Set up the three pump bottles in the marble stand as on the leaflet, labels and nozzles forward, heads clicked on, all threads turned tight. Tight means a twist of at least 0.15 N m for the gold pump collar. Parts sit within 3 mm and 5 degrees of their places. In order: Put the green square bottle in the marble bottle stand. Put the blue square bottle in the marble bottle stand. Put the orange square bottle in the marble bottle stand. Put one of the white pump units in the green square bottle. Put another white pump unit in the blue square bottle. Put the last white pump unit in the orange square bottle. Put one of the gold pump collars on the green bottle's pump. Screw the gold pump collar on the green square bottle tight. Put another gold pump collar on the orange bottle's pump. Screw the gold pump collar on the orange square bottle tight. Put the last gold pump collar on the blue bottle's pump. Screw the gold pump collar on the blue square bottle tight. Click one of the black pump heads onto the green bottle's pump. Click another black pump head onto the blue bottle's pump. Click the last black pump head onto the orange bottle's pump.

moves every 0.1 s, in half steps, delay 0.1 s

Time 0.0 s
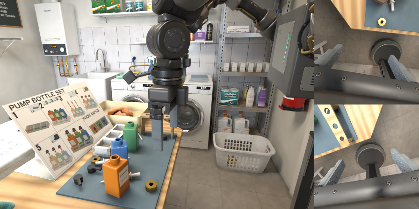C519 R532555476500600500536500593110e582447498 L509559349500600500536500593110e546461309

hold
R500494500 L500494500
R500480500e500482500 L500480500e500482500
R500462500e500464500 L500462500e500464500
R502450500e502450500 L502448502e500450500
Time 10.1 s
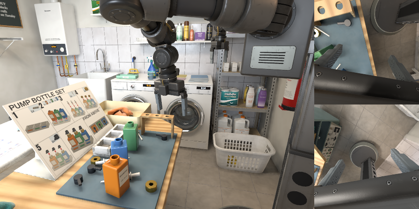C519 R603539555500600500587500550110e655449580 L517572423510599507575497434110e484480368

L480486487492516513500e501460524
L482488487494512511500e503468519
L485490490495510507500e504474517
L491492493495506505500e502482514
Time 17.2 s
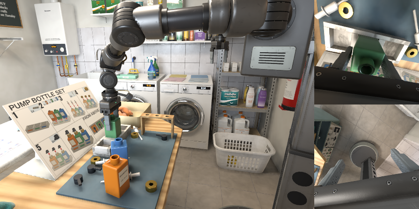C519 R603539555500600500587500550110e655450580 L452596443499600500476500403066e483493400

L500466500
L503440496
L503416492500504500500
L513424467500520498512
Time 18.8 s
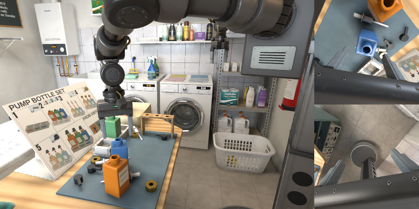C519 R603538554500600500586500550110e655449580 L469583394500600500403500478078e491483347

hold
hold
L500518500
L500538498
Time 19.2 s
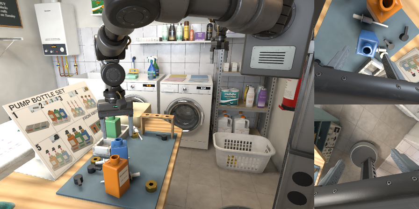C519 R603539555500600500587500550110e655449580 L469583395500600500402500479078e491483346

L498556498498498500500
L498562502e494542517
L500560502e497546510
L500550498
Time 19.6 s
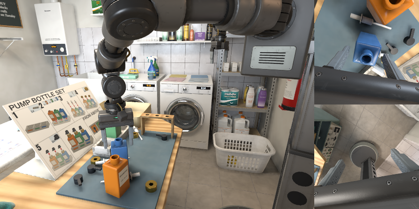C519 R603539555500600500587500550110e655449580 L469594395500600499403500478078e490489349

L500530498
hold
hold
L500498500500500500466
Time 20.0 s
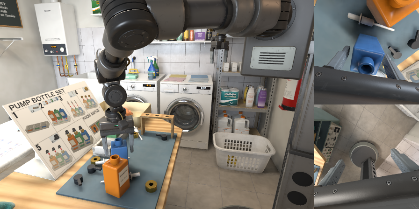C519 R603538554500600500587500550110e655449580 L469599394500600499403500478078e490494350

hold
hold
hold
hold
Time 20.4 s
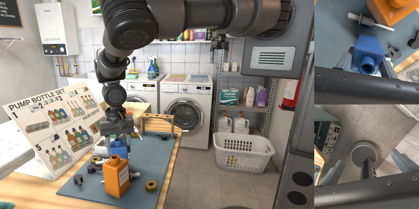C519 R603539555500600500587500550110e655449580 L468599394500600499403500478056e490494350

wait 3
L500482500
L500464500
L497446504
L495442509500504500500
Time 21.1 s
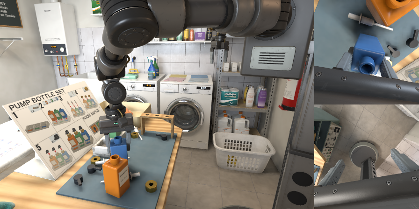C519 R603538555501600500587500550110e655449580 L468596394500600500403500478056e490492349

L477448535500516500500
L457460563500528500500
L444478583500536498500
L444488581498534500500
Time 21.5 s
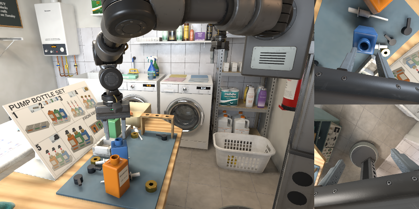C519 R603538554500600500587500550110e655449580 L464586400500600500401500487044e488488353

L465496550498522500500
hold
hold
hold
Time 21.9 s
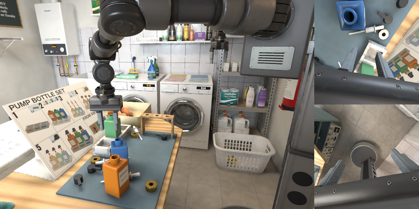C519 R603539555501600500587500550110e655449580 L457584411501600499400501503044e485487366

L513498482500492500534
L525496467500484500500
L540494445502476500500
L552492431502470500500
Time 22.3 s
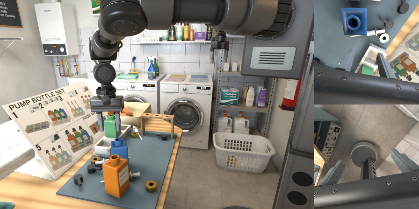C519 R603539555500600500586500550110e655449580 L459584408500600499400500498058e486487362

L550492430502472500500
L538494447500478500500
L520498473500488500500
L507500493
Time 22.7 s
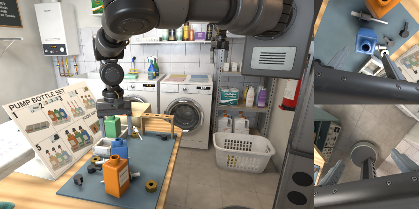C519 R603538554500600500587500550110e655449580 L468582395500600500402500480078e491487346

hold
hold
hold
hold
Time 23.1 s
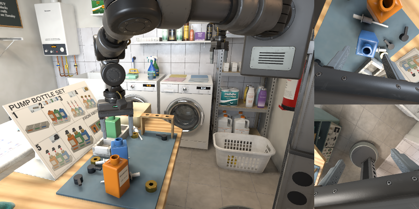C519 R603539555501600500587500550110e655449580 L469583394500600500402500479078e492487345

hold
L500498498
hold
hold
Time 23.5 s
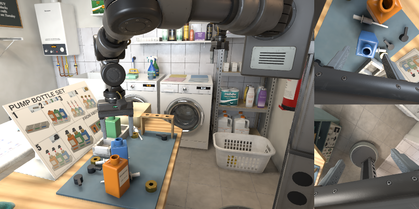C519 R603538555500600500587500550110e655449580 L469582394500600500402500479078e492487345

hold
L500518502500498500500
L499540506
L499560506
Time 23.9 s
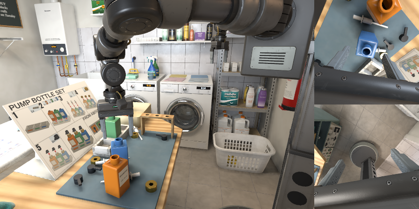C519 R603538555500600500587500550110e655449580 L469583394500600500402500478078e492487345

L498566502
L500562498
L500550498e494518515
L500528500
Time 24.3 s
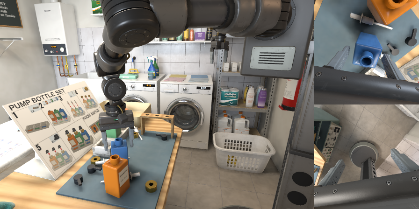C519 R603539555500600500587500550110e655449580 L469595395500600500403500478078e491493348

hold
hold
L500500500500500500466
hold
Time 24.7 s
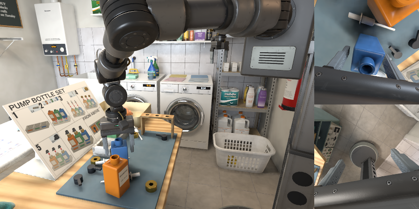C519 R603539555500600500587500550110e655449580 L469599395500600500403500478078e490494350

hold
hold
hold
hold
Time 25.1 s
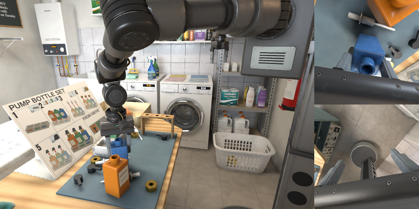C519 R603538555500600500587500550110e655449580 L469599395500600500403500478056e490494350

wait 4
L500498502
hold
hold
hold
L500482500
L500464500
